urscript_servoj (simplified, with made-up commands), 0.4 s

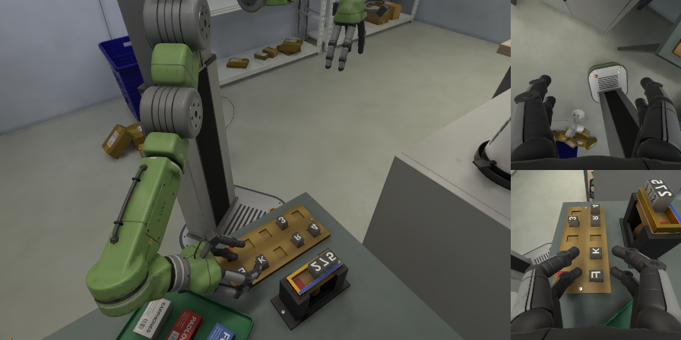R joints 76 9 22 45 100 -148 21, 296 -453 849, 45 67 -60, 83 -56 0, 47, tips 18 -31 147, 18 31 147, -18 31 146, -18 -31 146. L joints -8 -56 90 84 118 155 -157, 360 139 1049, 5 -7 -100, -20 -98 6, 126, tips 18 74 147, 18 -74 147, -18 -74 147, -18 74 147. Torso joints 811. Base. Camera 464 -723 1416, -31 65 -69, 92 39 -5
right: servoj([1.3303, 0.1593, 0.3913, 0.7875, 1.7469, -2.5841, 0.3699])
right: rq_move(161)
right: set_thumb([0.018, -0.031, 0.147])
right: set_index([0.018, 0.031, 0.147])
right: set_middle([-0.018, 0.031, 0.146])
right: set_ring([-0.018, -0.031, 0.146])
left: servoj([-0.1461, -0.9777, 1.5792, 1.4714, 2.0594, 2.7044, -2.7460])
left: rq_move(0)
left: set_thumb([0.018, 0.074, 0.147])
left: set_index([0.018, -0.074, 0.147])
left: set_middle([-0.018, -0.074, 0.147])
left: set_ring([-0.018, 0.074, 0.147])
set_torso([0.811])
set_base([0.000, 0.000, 0.0000])

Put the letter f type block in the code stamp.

right: servoj([1.3286, 0.1747, 0.3629, 0.7914, 1.7184, -2.5561, 0.3417])
right: set_thumb([0.018, -0.030, 0.147])
right: set_index([0.018, 0.030, 0.147])
right: set_middle([-0.018, 0.029, 0.146])
right: set_ring([-0.018, -0.030, 0.147])
left: servoj([-0.1479, -0.9772, 1.5797, 1.4705, 2.0581, 2.7049, -2.7450])
set_base([0.000, 0.000, 0.0001])
